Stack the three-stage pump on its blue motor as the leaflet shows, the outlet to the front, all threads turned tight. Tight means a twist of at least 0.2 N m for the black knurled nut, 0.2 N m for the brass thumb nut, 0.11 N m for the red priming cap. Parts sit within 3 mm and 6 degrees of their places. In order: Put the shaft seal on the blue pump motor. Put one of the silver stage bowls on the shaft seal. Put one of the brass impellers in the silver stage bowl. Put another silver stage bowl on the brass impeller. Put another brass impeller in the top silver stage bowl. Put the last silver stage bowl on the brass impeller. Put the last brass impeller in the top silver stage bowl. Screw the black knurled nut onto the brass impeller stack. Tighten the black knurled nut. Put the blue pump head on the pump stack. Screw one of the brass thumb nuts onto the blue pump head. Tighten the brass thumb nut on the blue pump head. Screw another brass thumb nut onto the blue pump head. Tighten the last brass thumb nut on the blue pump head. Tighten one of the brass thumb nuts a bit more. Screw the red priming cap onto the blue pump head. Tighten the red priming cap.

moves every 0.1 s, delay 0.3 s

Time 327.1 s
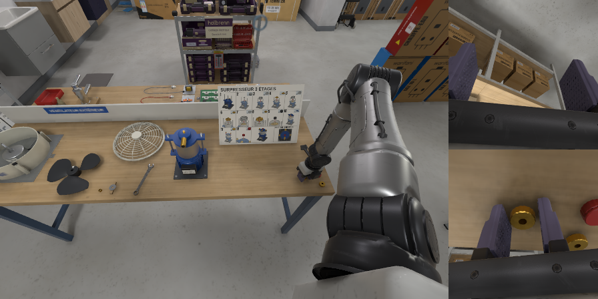C552 R597697362499600500596501529026e594569355 L387554237500600503588499548094e420521162 E438552

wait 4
R497492500500492500500
R492482501500482500500
R482474504500472500500
R473471504500465500500
R465471505500461500500
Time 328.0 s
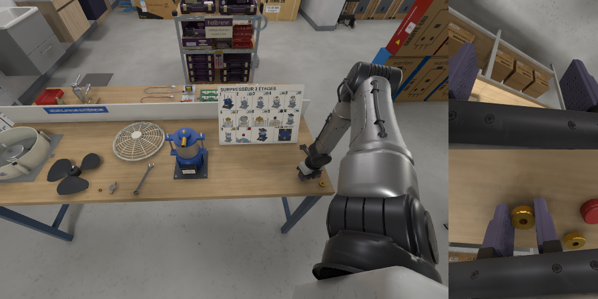C552 R595693362499600500591501541025e592566355 L387554237500600503588499548094e420521163 E438552

R460473506500460500500
R457474506500460500500
R456475506500460500500
R455476507500459500500
R454477507500459500500
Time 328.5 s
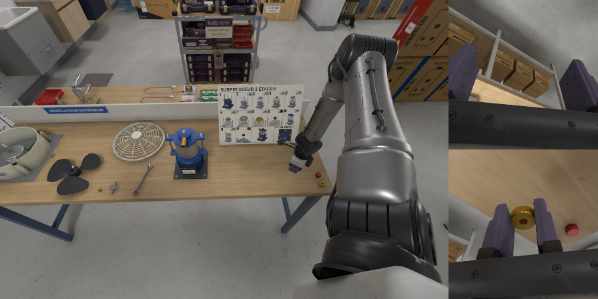C552 R577678366500600500543500590025e577551359 L387554237500600503588499548094e420521163 E438552

R453476507500460500500
R453476508500460500500
R453477508499459500500
R453477508500459500500
R452476508500460500500
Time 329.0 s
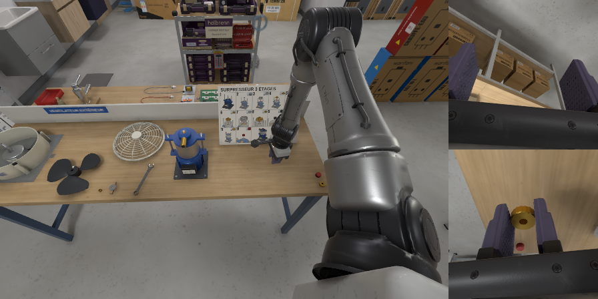C552 R552665369500600500468500595025e551538358 L387554237500600503588499548094e420521163 E438552

R453476508500460500500e474481486
R453477507500460500500e485483488
R454476508500460501500e491485490
R454476508500459501500e497488493
R453477508500459500500e506492498
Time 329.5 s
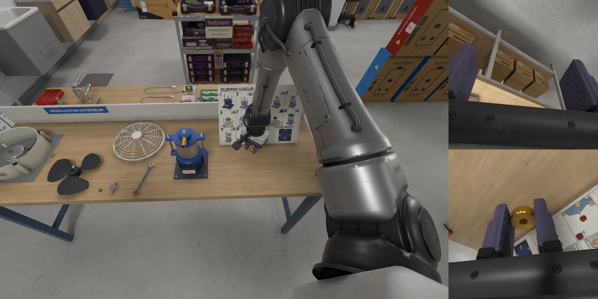C552 R526653373500600500411500546025e533528350 L387554237500600503588499548094e420521163 E438552

R454477508500459500500e514498503
R454477508500459500500e520505508
R455478507500459500500e524513512
R456480508501460501500e521520514
R459483508501461501500e509522512
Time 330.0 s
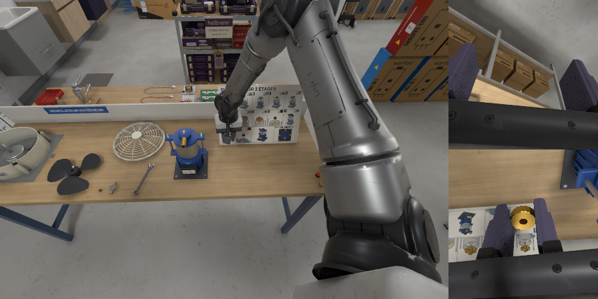C552 R501640377500600499404500472025e536526350 L387554237500600503588499548094e420521163 E438552

R463487506500464500500e501521509
R473494504500472500500e497517506
R485500503500481501500
R494502501500490501500
R498501500
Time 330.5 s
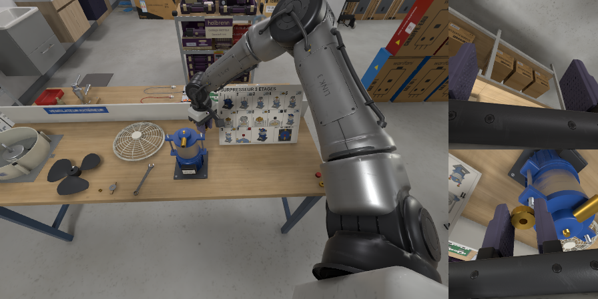C552 R481632381500600500442500418025e541536356 L387554237500600503588499548094e420521162 E438552

hold
hold
R500508500
R500516500
R500518500
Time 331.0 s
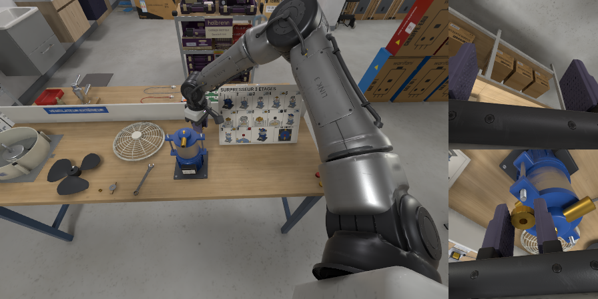C552 R480633381500600500450500414025e540537356 L387554237500600503588499548094e420521162 E438552

R500514500
R500511500
R500510500
R500506500
hold
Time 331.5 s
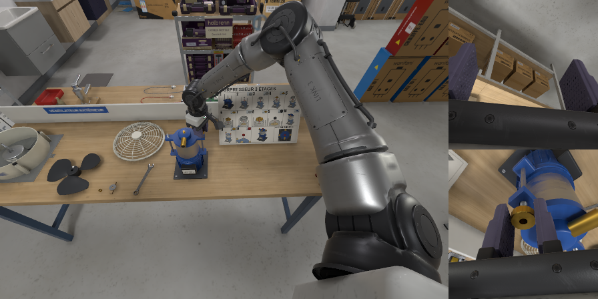C552 R479641381500600500450500414025e537542357 L387554237500600503588499548094e420521163 E438552

hold
R500501500500509500500
R500502500500526500500
R500502500500538500500
R501502500500543500500
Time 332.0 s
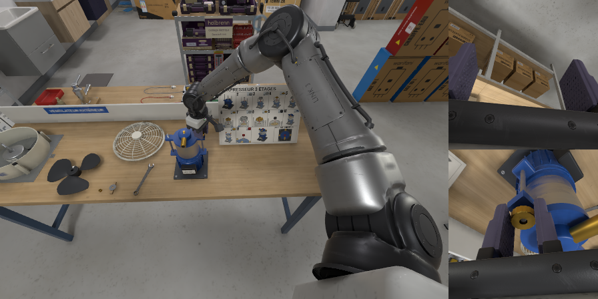C552 R479642381499600500446499416025e536542357 L387554237500600503588499548094e420521162 E438552

R501502500500545500500
R501502501500546500500
R501502501500545500500
R501502501499545500500
R501503501499545500500
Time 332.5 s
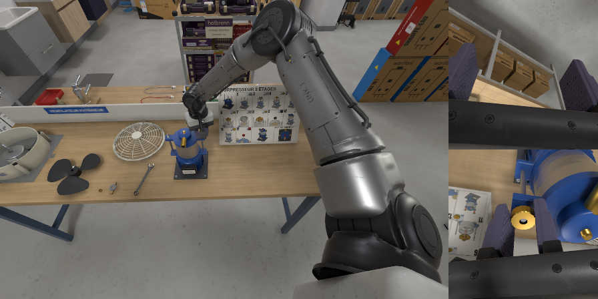C552 R479642381499600500403499478025e531538354 L387554237500600503588499548094e420521162 E438552

R501503501500545499500
R501502501500546499500
R501502501500546499500
R502502501500545499500
R502502500500545499500
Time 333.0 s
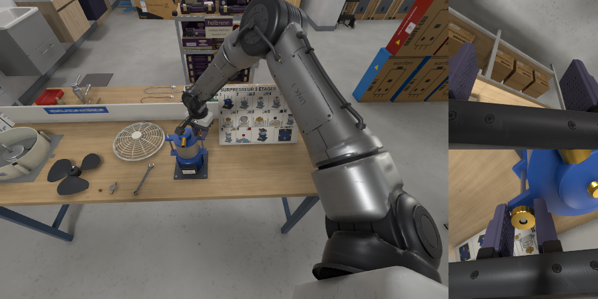C552 R479642381499600499418500557025e524535350 L387554237500600503588499548094e420521162 E438552

R502502500500545499500
R502503500500545499500
R502503500500545499500
R502503500500545500500
R502503500500545500500
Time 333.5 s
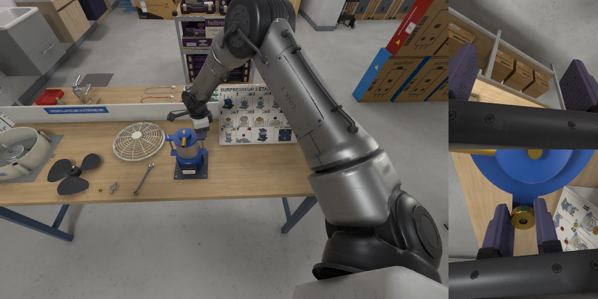C552 R479642381499600500486500599025e518532346 L387554237500600503588499548094e420521162 E438552

R502502500499546500500
R502503500499545500500
R502503500499545499500
R502503500499545499500
R502503499500546500500
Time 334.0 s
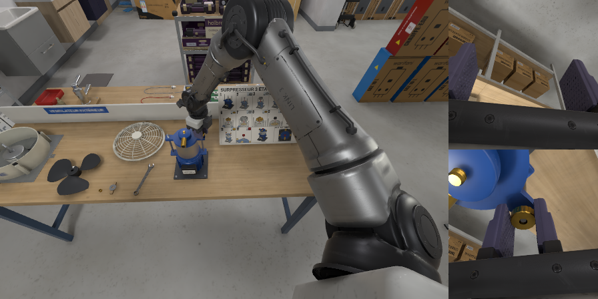C552 R479642381499600500563500578025e517532346 L387554237500600503588499548094e420521162 E438552

R502502499500546500500
R501502499499545500500
R501503499499545500500
R501503499499545500500
R501503499500545500500
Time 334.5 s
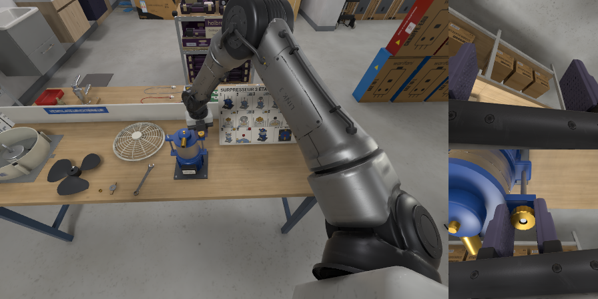C552 R479642381499600500600501506025e517532346 L387554237500600503588499548094e420521162 E438552

R501503499500545500500
R501502499499545500500
R501503499499545500500
R501503500500542500500
R501503500500535500500
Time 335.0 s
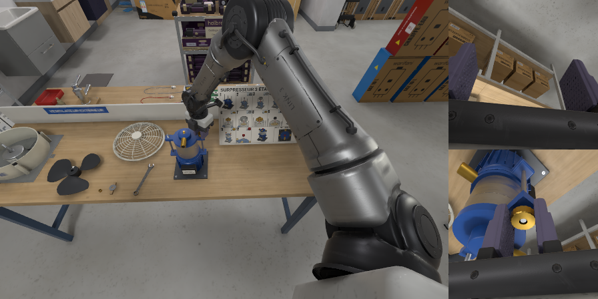C552 R479642381499600500572501431025e517532346 L387554237500600503588499548094e420521162 E438552

R501503500499524500500
R500502500499512500500
hold
hold
R500500500500500500500
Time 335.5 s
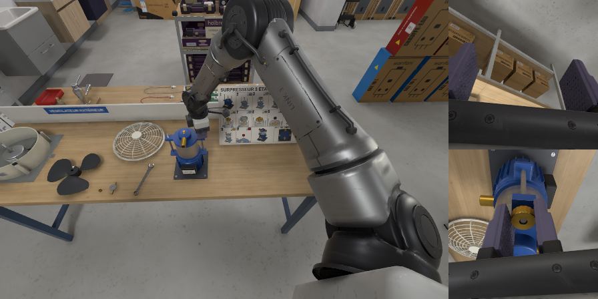C552 R479642381499600500527500404025e517532346 L387554237500600503588499548094e420521162 E438552

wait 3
R500500500500500500510
R500500500500500500509
hold
hold
R500500500500499500500
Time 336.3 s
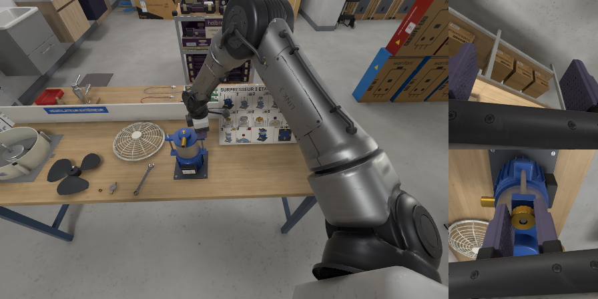C552 R479642381499600500527500404025e517532346 L387554237500600503588499548094e420521163 E438552

R500501500500485500500e512505508
R500502499500468499500e527512517
R501502500500455499500e536517521
R501501501500447500500
R500500501500443501500
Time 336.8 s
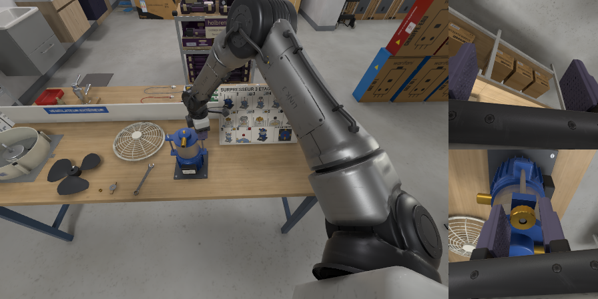C552 R479643381500600500548500413034e523535350 L387554237500600503588499548094e420521163 E438552

R499499500500443501500
R500500500500443500500
R500500500500442500500
R500500500500443501500
R500500500500443501500
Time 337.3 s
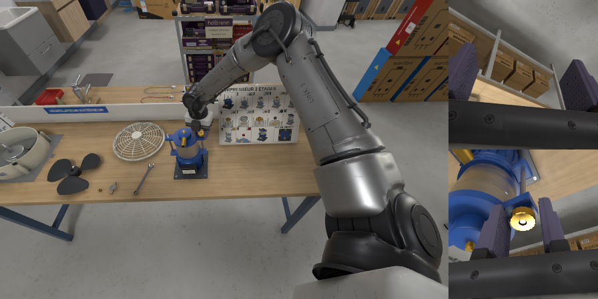C552 R479643381500600500600500497034e534541356 L387554237500600503588499548094e420521163 E438552

R500500500501442500500
R500500500501442500500
R500500499500443500500
R500500500500443500500e503503501
R500500500500443500500e499500500
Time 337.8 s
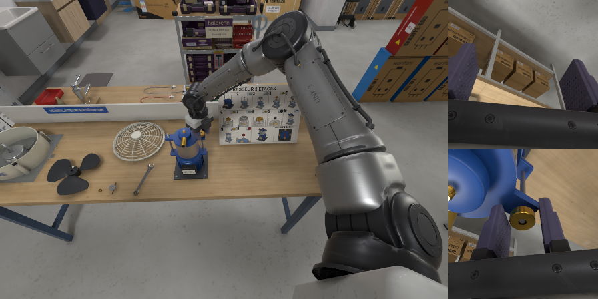C552 R479643381500600500551500586034e540546359 L387554237500600503588499548094e420521162 E438552

R499500500500442500500e499500500
R500500500500442500500e501502501
R500500500500442500500e500500500
R500500500500443500500e499498499
R500500500500443500500e499500500
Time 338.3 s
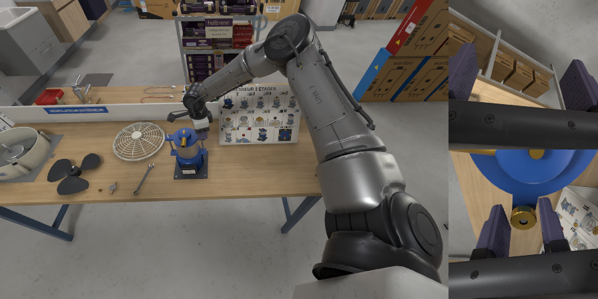C552 R479643381500600500449500586034e541547359 L387554237500600503588499548094e420521162 E438552

R500500500500442500500e500500500
R500500500500443500500e500500500
R500500500500452500500e498498499
R500500500500464500466
R500499500500479500500
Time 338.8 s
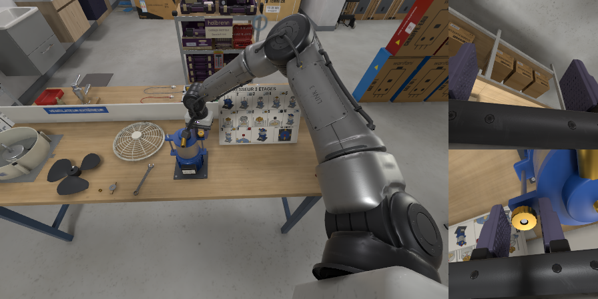C552 R479643381500600500400500497034e541547359 L387554237500600503588499548094e420521163 E438552

R500500500500492500500
hold
hold
hold
hold
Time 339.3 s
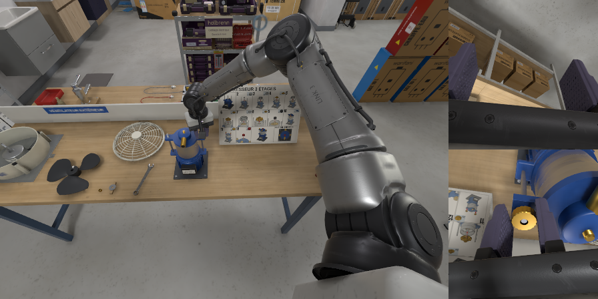C552 R479642381500600500407500463026e541547359 L387554237500600503588499548094e420521163 E438552

hold
R501500500500517500500
R501500500500536500500
R500500500500548500500
R500500500500553500500
R501500500500555500500
R501500500499555500500
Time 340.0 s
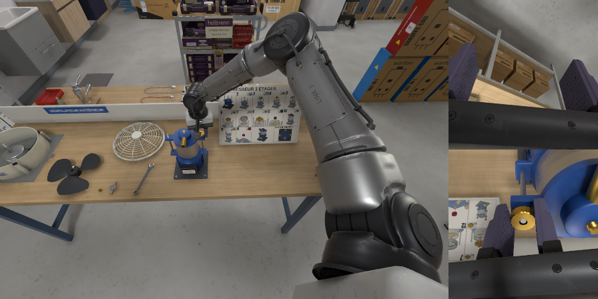C552 R479643381499600500400499496025e539545358 L387554237500600503588499548094e420521163 E438552

R501500500499556500500
R501500500500556500500
R501500500500556499500
R501500500500556499500e489494495
R501500500500556499500e496497498
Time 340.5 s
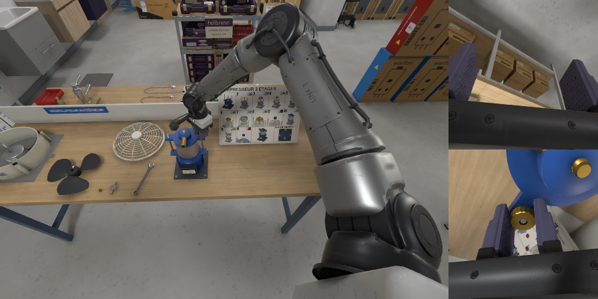C552 R479643381499600500445500584025e532540355 L387554237500600503588499548094e420521163 E438552

R501500500499556500500e498499499
R501500500499555500500e500500500
R501500499500555500500e501500500
R501500499500556500500e500500500
R501500499499556500500e500500500
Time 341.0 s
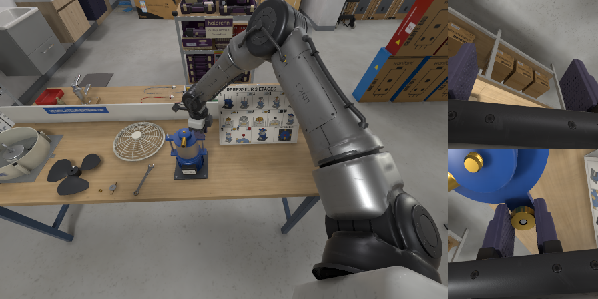C552 R479643381499600500544500590025e529538353 L387554237500600503588499548094e420522162 E438552

R501500499499556500500e499500500
R501500499499556500500e501501501
R501500499499556500500e501501501
R501500499499556500500e502501501
R501500499499556500500e501501501
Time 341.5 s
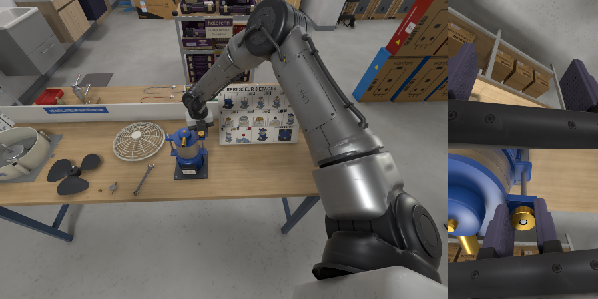C552 R479643381500600501600500508025e529538353 L387554237500600503588499548094e420521163 E438552

R501500499499556500500e501501501
R500500499499556500500e500500500
R500500499500554500500e498499499
R500500499500544500500
R500500500499532500510
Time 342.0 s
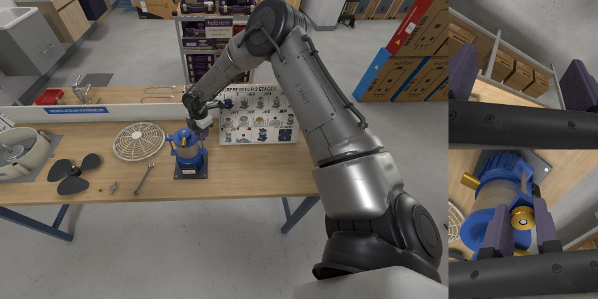C552 R479643381500600500557500418025e529538353 L387554237500600503588499548094e420521162 E438552

R500500500500517500509
R500500500500506500500
hold
hold
hold
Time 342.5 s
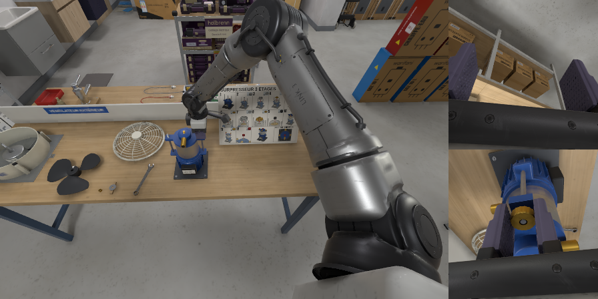C552 R479643381500600500501500400025e526536352 L387554237500600503588499548094e420521162 E438552

hold
hold
R500500500500482500500
R500500500500463500500
R501500500500450500500
R501500500500445500500
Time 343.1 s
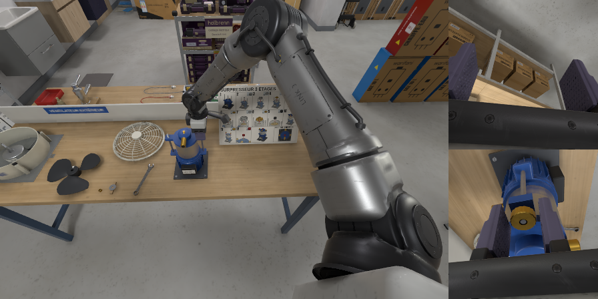C552 R479643381500600500510500401034e527537352 L387554237500600503588499548094e420521162 E438552

R500500499500442500500
R500500500500441500500e517512508
R500500500500442501500
R500500500500442501500
R500500500501441500500
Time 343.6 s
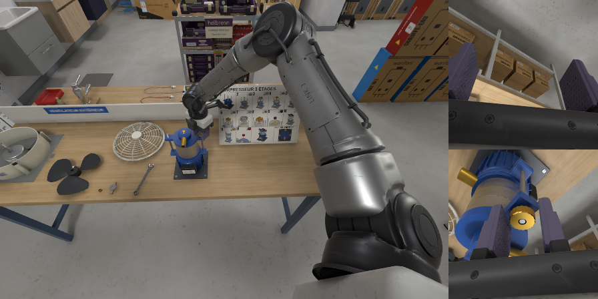C552 R479643381500600500590500456034e535542356 L387554237500600503588499548094e420521162 E438552

R500500500501442500500
R500500500500442500500
R500500500500442500500e504505502
R500500500500441500500e501500500
R500500500500441500500e500500500
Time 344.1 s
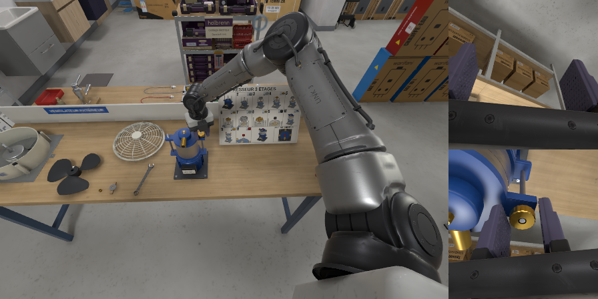C552 R479643381500600500581500558034e541547359 L387554237500600503588499548094e420521162 E438552

R500500500500442500500e500500500
R500500500500442500500e500500500
R500500500500441500500e500500500
R500500500500441500500e500498499
R500500500500442500500
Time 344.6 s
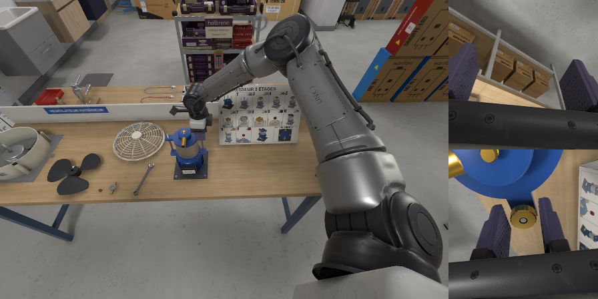C552 R479643381500600500486500599034e541547359 L387554237500600503588499548094e420521162 E438552

R500500500500442500500e500500500
R500500500500442500500
R499500500500441500500e499498499
R501500500500441500500
R500499500500443500500e499497499
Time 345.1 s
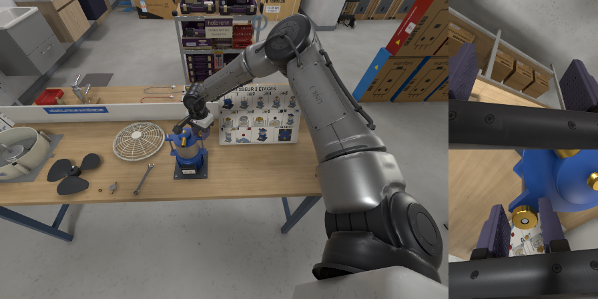C552 R479643381500600500406500534034e541548359 L387554237500600503588499548094e420521163 E438552

R501500500500454500500
R499500500500467500466
R500501500500482500500
hold
hold
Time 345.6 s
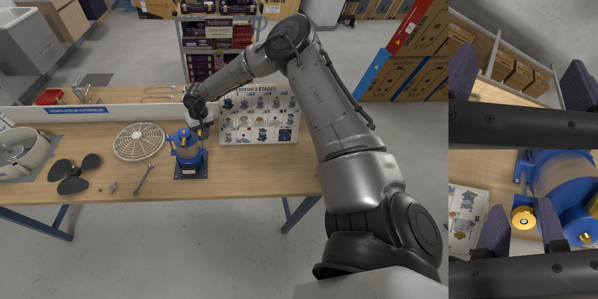C552 R479643381500600500415500447034e542548359 L387554237500600503588499548094e420521162 E438552

R500499500500500500500
hold
hold
hold
R500500500500519500500
